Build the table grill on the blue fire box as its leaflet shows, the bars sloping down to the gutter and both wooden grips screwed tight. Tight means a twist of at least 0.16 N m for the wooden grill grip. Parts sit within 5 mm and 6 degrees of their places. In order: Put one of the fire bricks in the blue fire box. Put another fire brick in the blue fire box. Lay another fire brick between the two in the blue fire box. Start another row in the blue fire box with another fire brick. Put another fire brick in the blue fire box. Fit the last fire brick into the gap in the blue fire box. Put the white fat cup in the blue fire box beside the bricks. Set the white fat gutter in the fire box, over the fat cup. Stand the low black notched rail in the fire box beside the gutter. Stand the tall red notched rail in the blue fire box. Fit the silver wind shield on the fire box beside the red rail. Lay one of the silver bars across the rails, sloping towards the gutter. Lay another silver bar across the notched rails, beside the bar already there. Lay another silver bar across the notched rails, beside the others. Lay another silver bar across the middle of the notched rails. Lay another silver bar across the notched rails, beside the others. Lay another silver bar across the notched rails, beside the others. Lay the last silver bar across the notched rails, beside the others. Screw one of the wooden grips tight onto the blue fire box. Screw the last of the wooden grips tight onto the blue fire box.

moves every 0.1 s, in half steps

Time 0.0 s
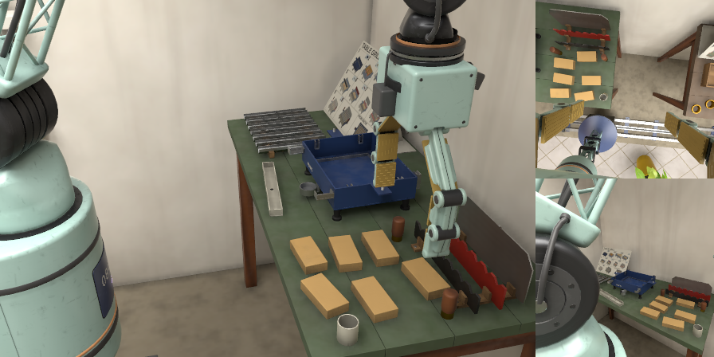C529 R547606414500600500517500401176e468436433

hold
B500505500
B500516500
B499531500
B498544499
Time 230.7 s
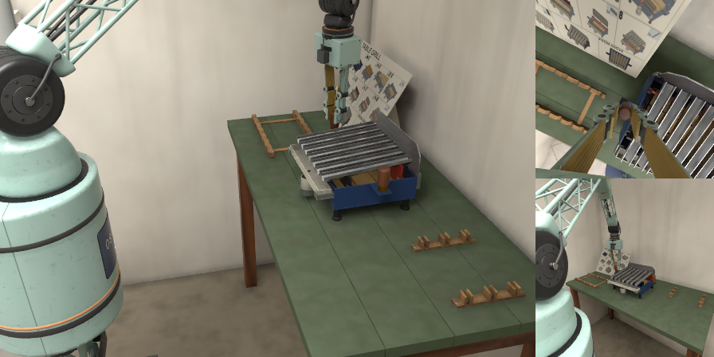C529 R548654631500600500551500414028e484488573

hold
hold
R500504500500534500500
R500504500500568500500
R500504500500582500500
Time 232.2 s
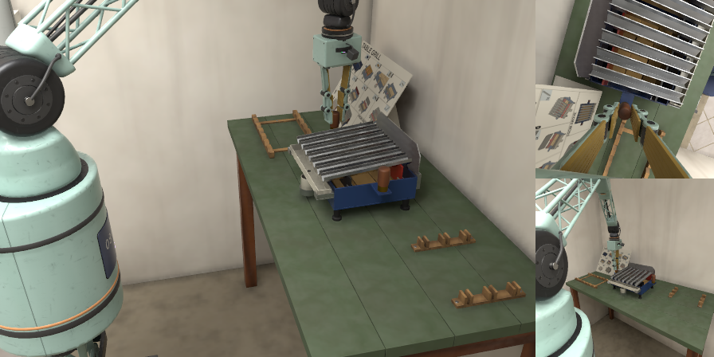C529 R548654631500600500405500469028e484488574

R500504500500582500500
R500504500500582500500
R500504500500582500500
R500504500502582501500
R500504500500564500500
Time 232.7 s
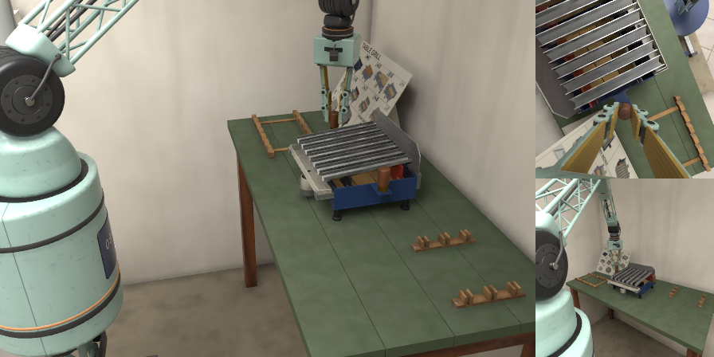C529 R547654631500600500410500544028e484489574

R500504500500532500500
hold
hold
R500500500
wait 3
R500500500500500500510
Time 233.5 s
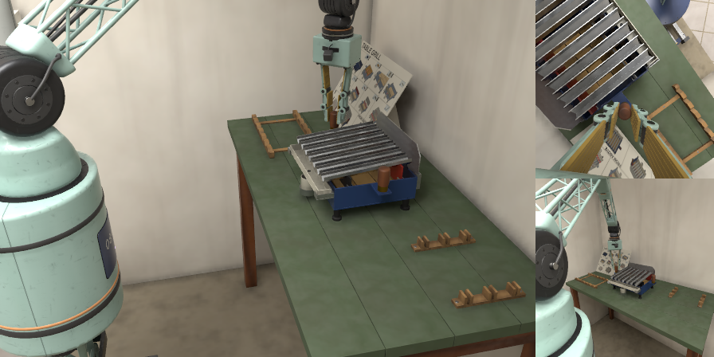C529 R547654631500600500417500556028e484488574

hold
hold
hold
R500500500500498500500
R500502500500474500500
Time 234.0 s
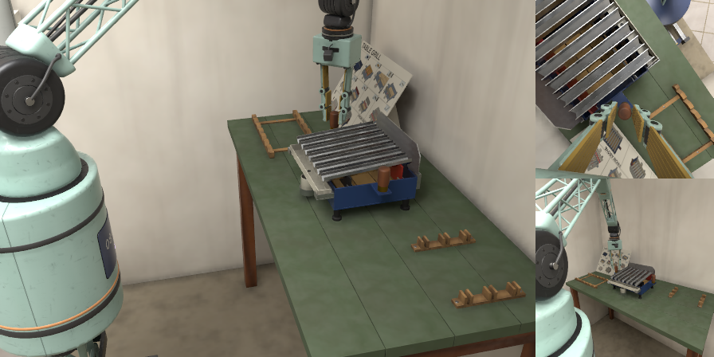C529 R547654631500600500417500556038e484488574

R500504500500442500500
R500504500500424500500
R500502500500422500500
R500500500500420500500
R500500500500420500500
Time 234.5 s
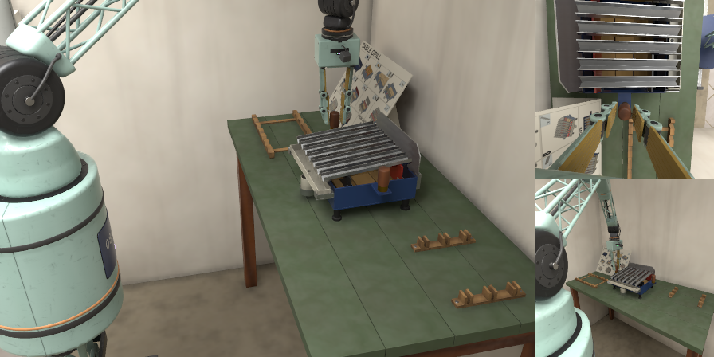C529 R547655631500600500401500485038e484489574

R500500500500420500500
R501500498500420500500
R503500499500420500500
R502500501500420500500
R499500502499422502500
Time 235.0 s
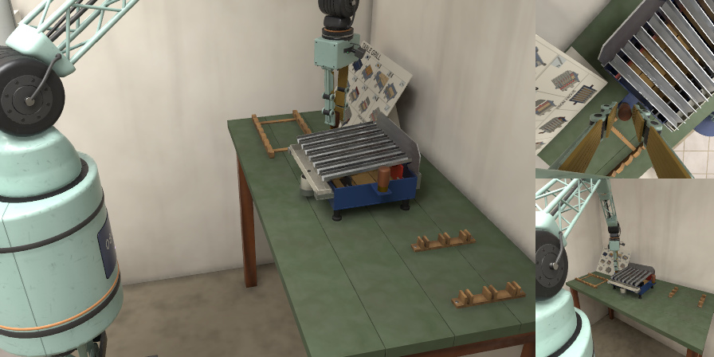C529 R548655631500600500439500420038e484489574

R500500500499422502500
R500500500500420500500
R500500500500420500500
R500500500500420500500
R500500500500420500500
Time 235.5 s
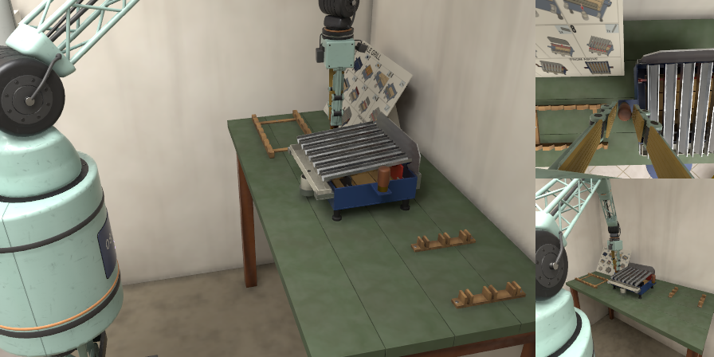C529 R548655631500600500511500401038e484489574

R498500499500420500500
R500498500500420500500
R500500500500420500500
R500500500500420500500
R500500500500420500500
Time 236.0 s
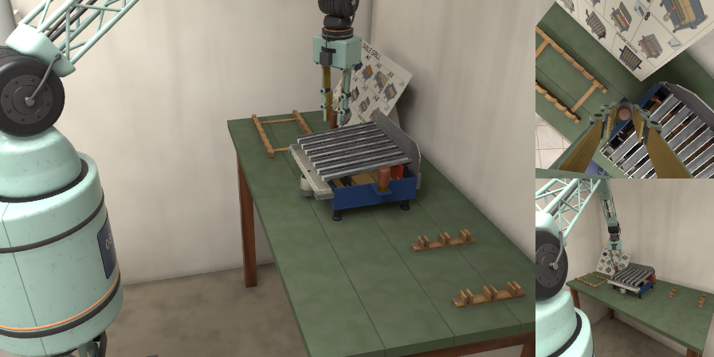C529 R548655631500600500577500436038e484489574

R500500500500420500500
R500500500500420500500
R500500500500420500500
R500500500500420500500
R500500500500420500500
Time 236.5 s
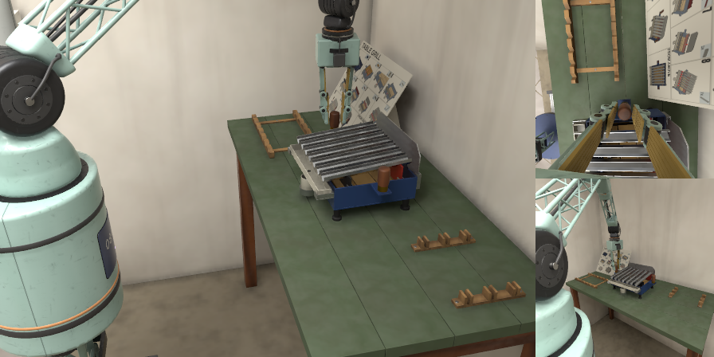C529 R548655631500600500600500508038e484489573

R500500500500422500500
R500500500500420500500
R500500500500420500500
R500500500500420500500
R500500500500420500500
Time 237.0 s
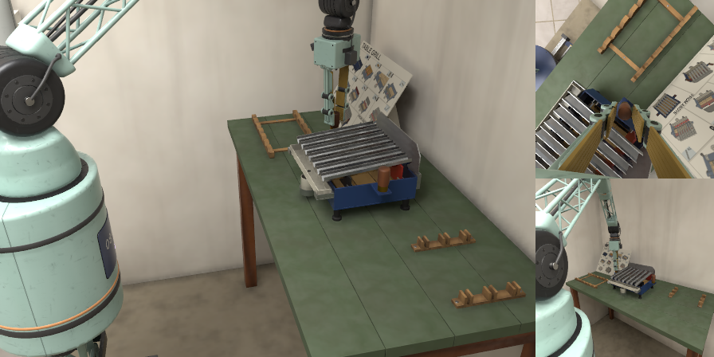C529 R548655631500600500566500575038e484489573

R500500500500420500500
R500500500500420500500
R500500500500420500500
R500500500500422500500
R500500500500422500500
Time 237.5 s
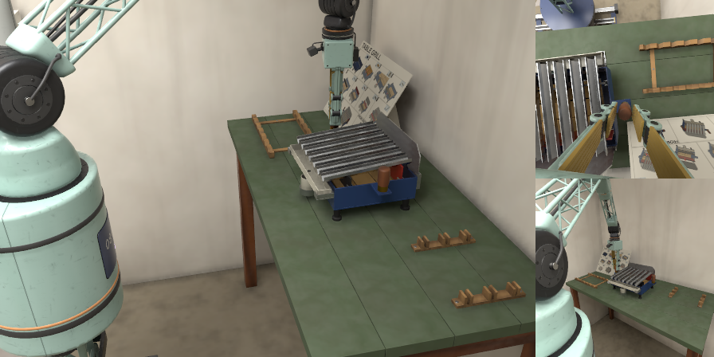C529 R548655631500600500496500600038e484489574

R500500500500420500500
R500500500500424500500
R500500500500450500500
R500500500500482500500
hold
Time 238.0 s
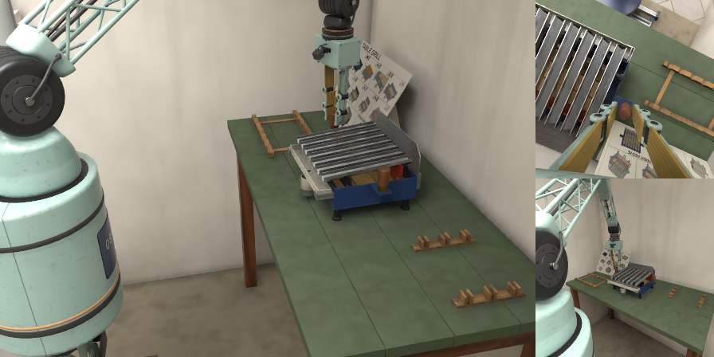C529 R548655631500600500452500588038e484489574

hold
R500500500500500500482
hold
hold
hold
hold
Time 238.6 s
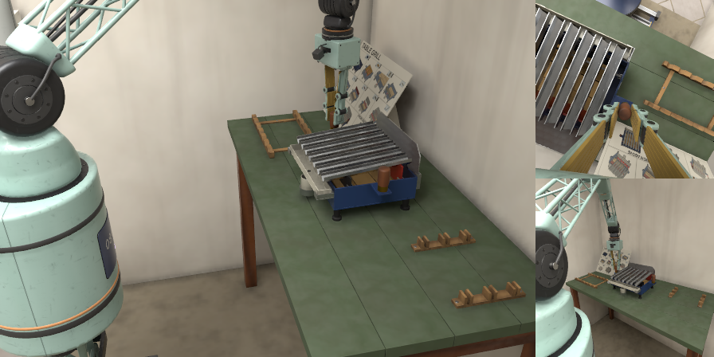C529 R547655631500600500452500588028e484489574

hold
R500500500500516500500
R500500500500548500500
R500500500500572500500
R501500498500580500500
